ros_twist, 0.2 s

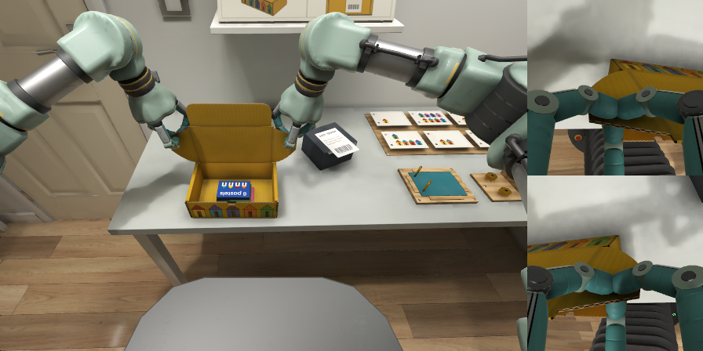R 571 -59 156, 15 19 -97, -63 -74 -24, 1, tips 0 -8 130, 6 1 130, -9 6 131. L 570 208 157, 15 -18 -97, 64 -73 23, 1, tips 0 8 130, 6 -1 130, -9 -7 131. Base. Head 0 47. Camera 106 0 531, 68 0 -74, 0 -100 0

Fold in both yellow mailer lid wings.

right_twist: {linear: {x: -0.037, y: 0.011, z: -0.002}, angular: {x: 0.07, y: 0.15, z: -0.97}}
right_gripper: {position: 0.000}
right_thumb: {thumb_x: 0.000, thumb_y: 0.000, thumb_z: 0.000}
right_index: {index_x: -0.007, index_y: -0.004, index_z: -0.008}
right_middle: {middle_x: 0.004, middle_y: -0.003, middle_z: -0.006}
left_twist: {linear: {x: -0.037, y: -0.014, z: -0.002}, angular: {x: -0.09, y: 0.16, z: 0.94}}
left_gripper: {position: 0.011}
left_thumb: {thumb_x: 0.000, thumb_y: 0.000, thumb_z: 0.000}
left_index: {index_x: 0.000, index_y: 0.000, index_z: 0.000}
left_middle: {middle_x: 0.000, middle_y: 0.000, middle_z: 0.000}
cmd_vel: {linear: {x: 0.000, y: 0.000}, angular: {z: 0.00}}
head: {pan: 0.00, tilt: 0.00}
